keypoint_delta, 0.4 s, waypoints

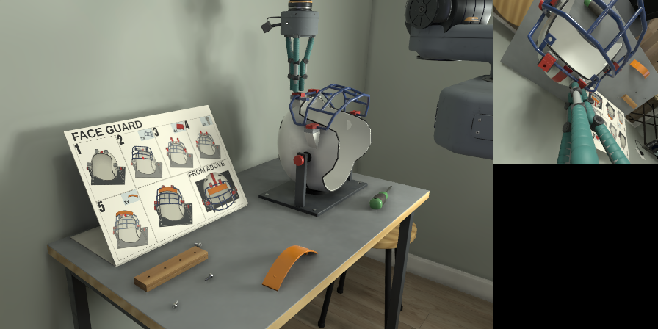R 140 156 1170, 0 100 0, 69 0 -72, 12. Camera 472, 0 31 95, 100 0 0

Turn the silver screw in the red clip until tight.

R500500500490500474509500526
